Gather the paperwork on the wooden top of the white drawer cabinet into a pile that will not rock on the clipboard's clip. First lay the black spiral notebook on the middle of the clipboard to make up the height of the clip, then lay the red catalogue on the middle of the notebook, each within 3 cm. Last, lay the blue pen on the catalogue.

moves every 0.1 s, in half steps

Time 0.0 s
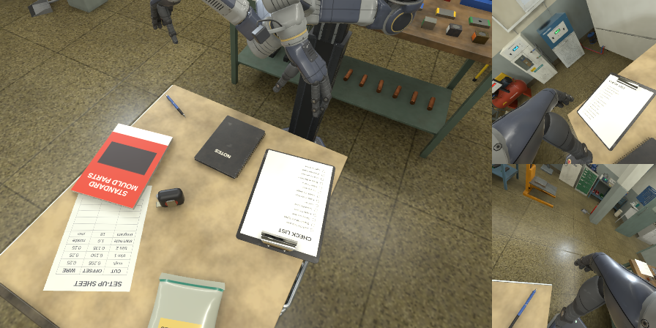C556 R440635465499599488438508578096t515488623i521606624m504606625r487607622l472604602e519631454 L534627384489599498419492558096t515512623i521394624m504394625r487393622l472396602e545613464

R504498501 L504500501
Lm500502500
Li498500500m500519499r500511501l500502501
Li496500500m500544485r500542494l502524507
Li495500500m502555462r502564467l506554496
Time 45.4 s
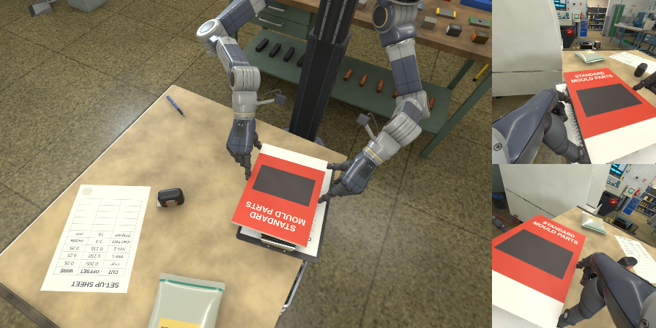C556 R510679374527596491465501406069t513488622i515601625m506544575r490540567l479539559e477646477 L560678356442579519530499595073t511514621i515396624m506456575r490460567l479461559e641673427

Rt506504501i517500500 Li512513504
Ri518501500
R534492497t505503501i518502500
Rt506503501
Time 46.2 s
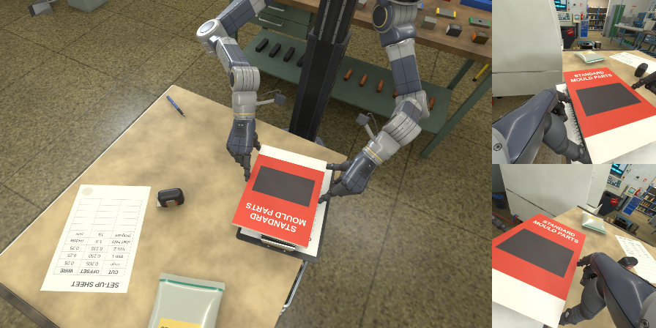C556 R510679374527596491465501406068t511492622i515607623m506544575r490540567l479539559e477646476 L560678356442580518530500596072t512512621i515395624m506456575r490460567l479461559e642673428

Rt508500500
Rt508500500i517498501
Rt508500500
hold
Ri517497501
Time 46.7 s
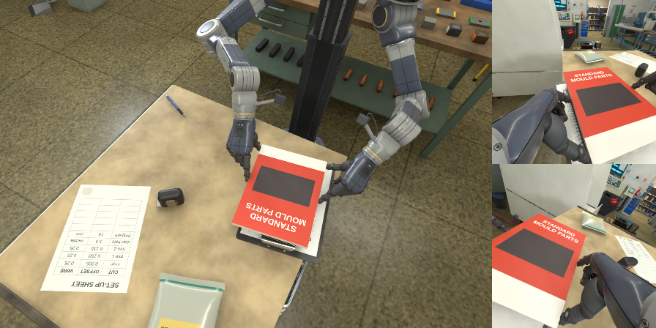C556 R510679374527596491465501406068t511492623i516606623m506544575r490540567l479539559e477646476 L560678356442580518530500596072t512512621i515395624m506456575r490460567l479461559e642673428

hold
hold
R544502492 L485506515
R556514487i516496501 L496518507
R558524485497490497500i516495502 L498530506
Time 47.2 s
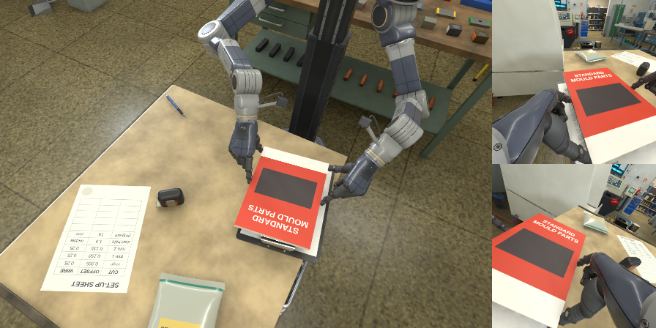C556 R512681373527596491465501406069t511491622i516606623m506544575r490540567l479539559e479647475 L562680355442580518530500595072t512512621i515395624m506456575r490460567l479461559e642673428

R554528486497492497500i515493502 L495536509501510502500
R541522495495498496500i515491503 L490530514499502502500
R524512503495504496500i514490503 L489518516499496504500t507496502
R504502509497504497500i512489504 L498508514499496502500
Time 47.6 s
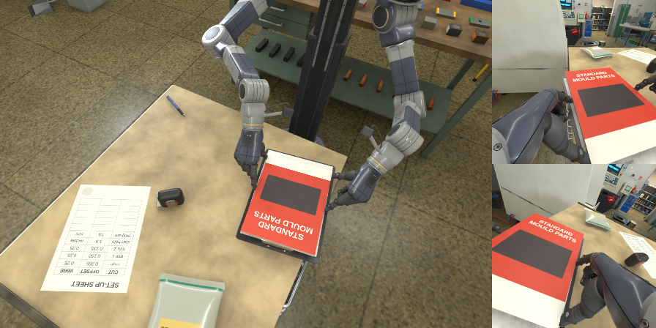C556 R515687371527596489460500408069t510490622i521604624m506544575r490540567l479539559e481649475 L566687353441579515525500597072t511514621i519398625m506456575r490460567l479461559e642677432

R490500514497504497500i508488504e489502509 L513502506499496502500i510512502
R482498512t503503501i504488503 L519498499i506509502
R478498510t504502501i499492501 L520498497
R483500508t498499501i493505499 L515498498t498502500i495494499
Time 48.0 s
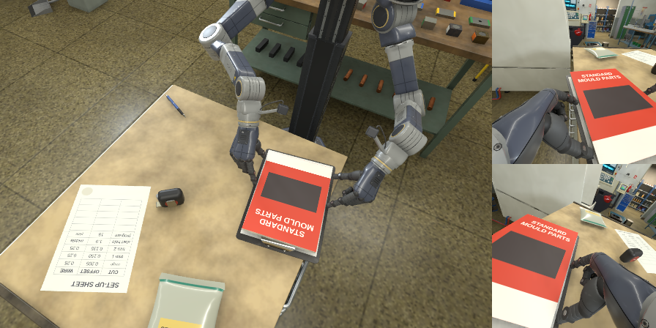C556 R511687373528595487458500409060t516492623i528591628m506544575r490540567l479539559e478650477 L569687353440579514523500597061t518508623i528408628m506456575r490460567l479461559e643678434

Rt497497500i489513497 Lt498504500i491488497
Rt499496500i490513497 Li491487497
Ri493507497 Lt499501500i494492497
Rt501499500 Lt499500500i495497499
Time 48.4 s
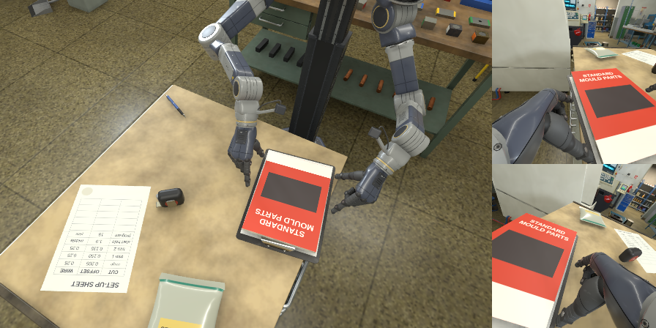C556 R511687373528595487459500409071t515488623i516604624m506544575r490540567l479539559e478650478 L570687353440579514523500597071t516512623i518396625m506456575r490460567l479461559e644678434

hold
R497498503 L499498504
R495498503 L496498505
R495498503 L495498505
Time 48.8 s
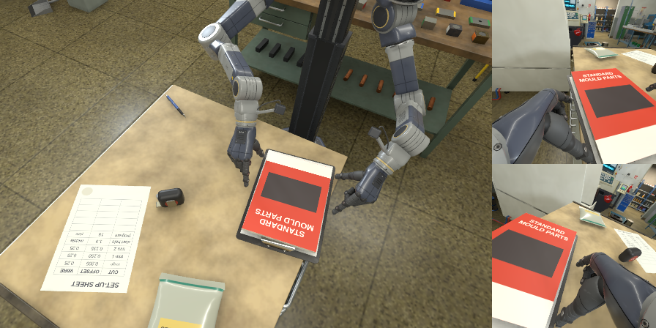C556 R510687373528595487459500409072t515488623i515606624m506544575r490540567l479539559e478650478 L570687353440579514523500597072t516512623i515395624m506456575r490460567l479461559e644678434

R497498503
hold
hold
hold
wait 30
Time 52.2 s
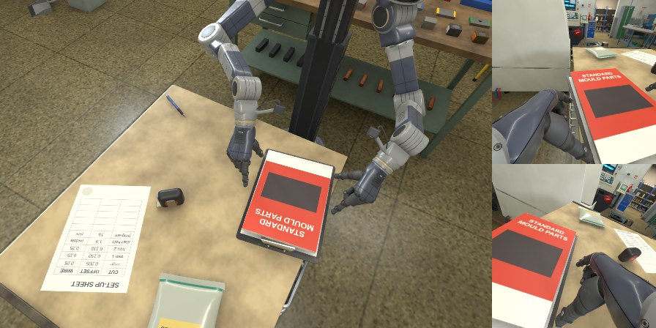C556 R510687373528595487459500409072t515488623i515606624m506544575r490540567l479539559e478650478 L570687353440579514523500597072t516512623i515395624m506456575r490460567l479461559e643678434

R497486503t500505501i500488502 L501484502e507488490
R494470507t500511501i500482498 L505470504
R482456518500502500500t500511501i500484496 L514454508500498500500
R471450529500506500500t500511499i500487487 L522444517500494500500
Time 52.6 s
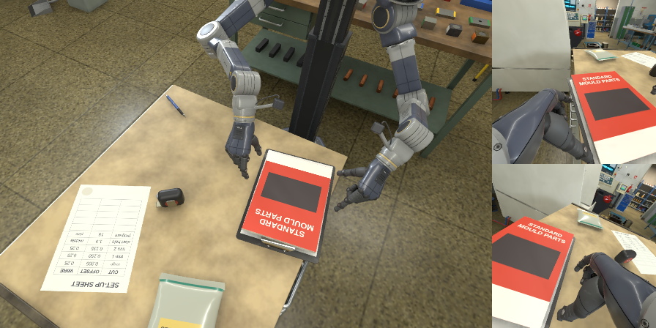C556 R508682375528595487458500409053t515498624i515588622m506544575r490540567l479539559e476648479 L571682353440579514523500597072t516512623i515395624m506456575r490460567l479461559e646676433

R456456546500508500500t500510493i501489485 L532446528500492500500
R444470559498510499500t500512486i501489488e457498550 L536456535500490500500
R437484567499514498500t500511484i501490495 L534466535500490500500
R435492569501514498500t501512488i501491499 L530470532500490500500
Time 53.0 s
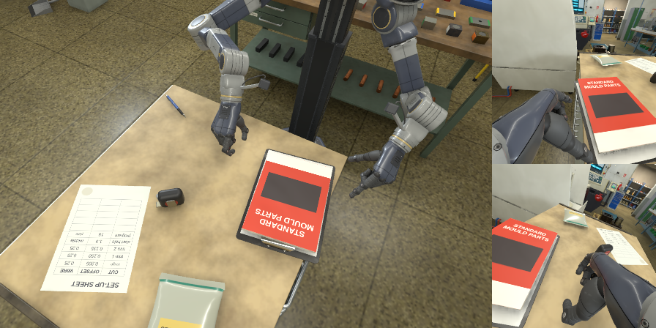C556 R497675386527595483450499413031t516512612i516574608m506544575r490540567l479539559e467648489 L579672359439579509515500599072t516512623i515395624m506456575r490460567l479461559e649676436

R435498569501514498500t501512494i500495500 L527474529501492498500
R435500569499514498500t501511498i500496500e472518569 L526478526501494498500e516498511
R434500571499514498500t500503500e475514572 L526478526500492500500e516498511
R434498571501512498500i500498500e480514569 L525476528500492500500
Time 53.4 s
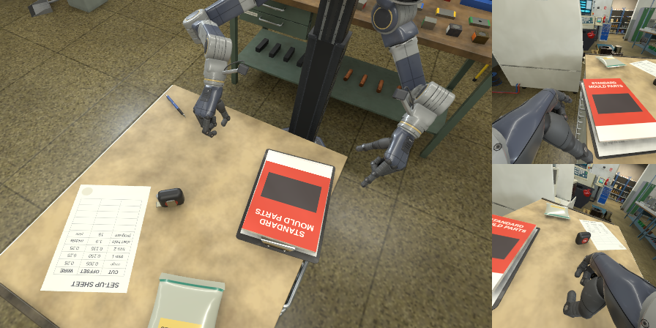C556 R482674401527594479441499419016t517525607i517568608m506544575r490540567l479539559e461653505 L585667364439579505508500600072t516512623i515395624m506456575r490460567l479461559e653677439

R437500569501512498500t500499500e487516567 L525476528500492500500
R437500569498514499500t501503500e491516568 L527476529502492501500
R437500569498514499500t500501499i500498499r500500499 L528476527502494501500
R435498569501514498500t500505498i501494497m500500498r500500497l500501499 L528476527500494500500
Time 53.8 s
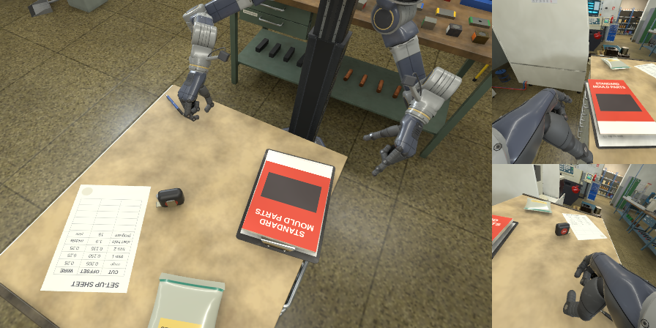C556 R469675414525594476434499425016t517525607i517567608m506544575r490540567l479539559e459657521 L590662370438579502503500600072t516512623i515395624m506456575r490460567l479461559e655677442

R435498569501514498500t500501499i500498499m500500499r500500499l500501500 L526476526500492500500
R437500569499514498500t501505499i501496499m500500498r500501498l500500499e505508564 L526476526500492500500
R437502569499514498500t500500501i499503502m500500501r500500501l500500501 L526476526500492500500
R440504566500512500500t500500501 L526478526500492500500
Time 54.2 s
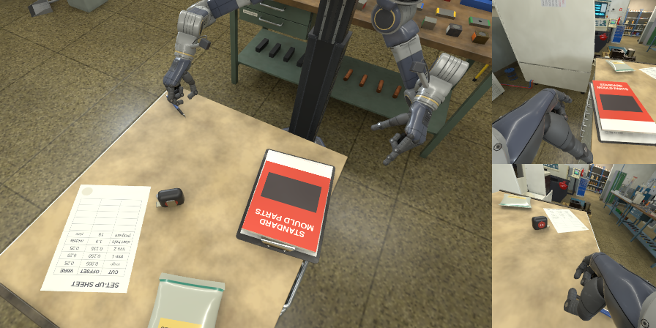C556 R455675429524593473426499433010t517528605i518563606m506544573r490540565l479539559e461660535 L596657375438579498497500600072t516512623i515395624m506456575r490460567l479461559e657677444

R447518556500510500500 L523482523500494500500
R458534546500510500500i500501500 L520484518500496500500
R469548535500508500500e524524532 L515488513500496500500
R478554525e524524526 L512490510
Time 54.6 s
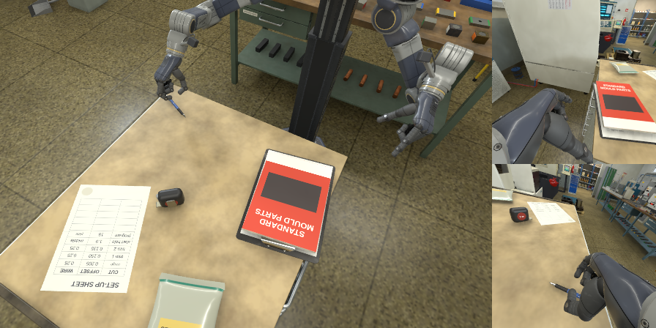C556 R443682441522593470421499439012t517528606i517567608m506544574r490540566l478539560e466665545 L601653379439579495492500600072t516512623i515395624m506456575r490460567l479461559e659676445

R485544516500502500500e518522516 L508492509
R490528512500502500500e512514508 L505496505
R496512507500502500500 L503498503500498500500
hold
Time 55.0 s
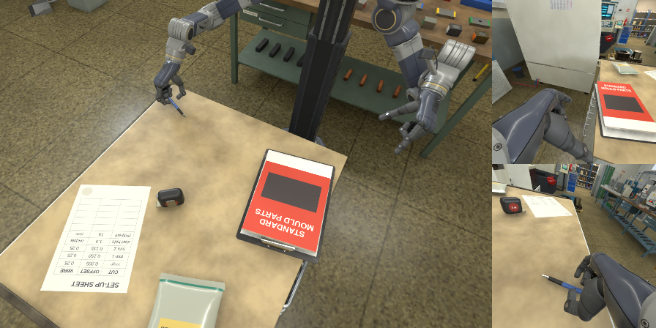C556 R441689444522593470420500440013t517528606i517567608m506544574r490540566l478539560e469668547 L602652380439579494491500600072t516512623i515395624m506456575r490460567l479461559e660676445

R502500501
hold
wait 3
R504498501 L504498501
hold
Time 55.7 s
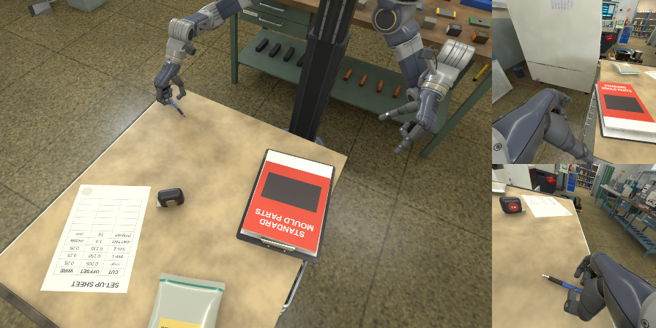C556 R441689443522593470420500440013t517528606i517567608m506544574r490540566l478539560e469668547 L602652380439579494490500600072t516512623i515395624m506456575r490460567l479461559e660676445

R501500502
L501500502
hold
hold
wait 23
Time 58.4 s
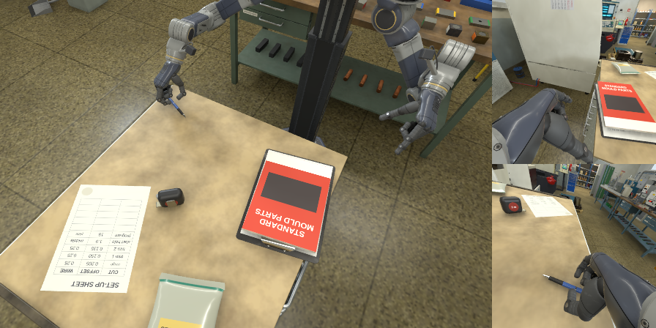C556 R441689443522593470420500440013t517528606i517567608m506544574r490540566l478539560e469669547 L602652380439579494490500600072t516512623i515395624m506456575r490460567l479461559e660676445

R501514498
R501528496
R502528499
R502522501
